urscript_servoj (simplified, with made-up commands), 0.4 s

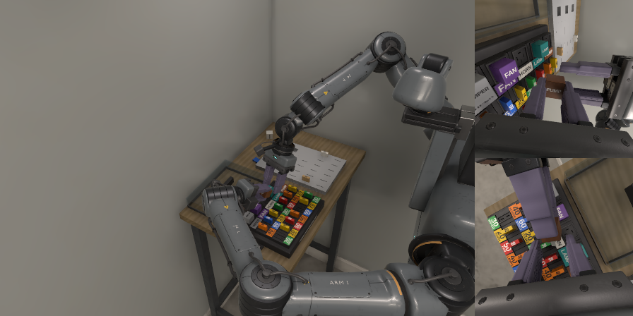R joints 132 20 -127 103 -37 29 -66, 513 -20 134, 11 34 -93, 93 -38 -3, 38. L joints 97 35 -100 84 -38 55 -42, 526 18 132, -30 -82 -48, -28 -41 87, 27. Torso joints 377. Base. Camera 170 738 948, 40 -66 -64, -88 -47 -7
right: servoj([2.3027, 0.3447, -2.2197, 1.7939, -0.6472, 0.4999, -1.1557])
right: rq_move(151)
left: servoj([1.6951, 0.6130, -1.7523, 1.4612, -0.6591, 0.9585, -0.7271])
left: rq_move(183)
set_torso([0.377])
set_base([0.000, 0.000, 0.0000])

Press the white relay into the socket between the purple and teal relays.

right: servoj([2.3148, 0.4125, -2.2202, 1.7493, -0.7907, 0.5470, -1.0553])
right: rq_move(143)
left: servoj([1.8519, 0.4948, -1.8469, 1.4328, -0.7688, 0.8915, -0.6387])
left: rq_move(255)
set_torso([0.376])
set_base([0.000, 0.000, 0.0002])
